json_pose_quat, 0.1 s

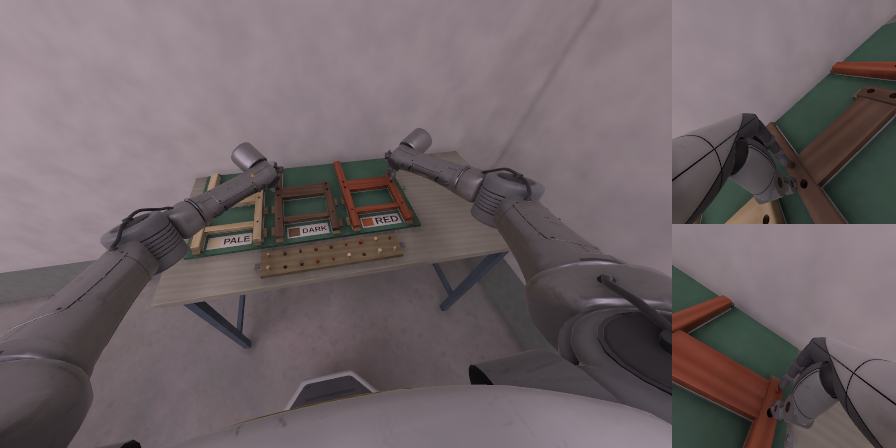R 849 -376 53, 2 0 -100, 100 -8 2, 9, tips 15 32 134, 17 67 135, 6 47 80, -11 43 72. L 846 104 57, 3 -1 -100, -98 17 -3, 8, tips 16 -32 134, 17 -67 134, 7 -47 80, -11 -44 72. Base. Camera 126 -13 639, 64 -11 -76, -17 -98 0
{"right": {"position": [0.849, -0.376, 0.053], "rotation": [0.006, 0.735, 0.678, 0.010], "gripper": 0.009, "thumb": [0.015, 0.032, 0.134], "index": [0.017, 0.067, 0.135], "middle": [0.006, 0.047, 0.080], "ring": [-0.011, 0.043, 0.072]}, "left": {"position": [0.846, 0.104, 0.057], "rotation": [0.007, -0.644, 0.765, -0.013], "gripper": 0.008, "thumb": [0.016, -0.032, 0.134], "index": [0.017, -0.067, 0.134], "middle": [0.007, -0.047, 0.080], "ring": [-0.011, -0.044, 0.072]}, "base": [0.000, 0.000, 0.000]}

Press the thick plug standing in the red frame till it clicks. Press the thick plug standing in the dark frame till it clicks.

{"right": {"position": [0.847, -0.378, 0.044], "rotation": [-0.001, 0.737, 0.676, 0.000], "gripper": 0.011, "index": [0.015, 0.071, 0.136]}, "left": {"position": [0.845, 0.105, 0.042], "rotation": [0.001, -0.646, 0.764, -0.001], "gripper": 0.011, "thumb": [0.015, -0.033, 0.134], "index": [0.016, -0.072, 0.136], "middle": [0.006, -0.047, 0.079]}}
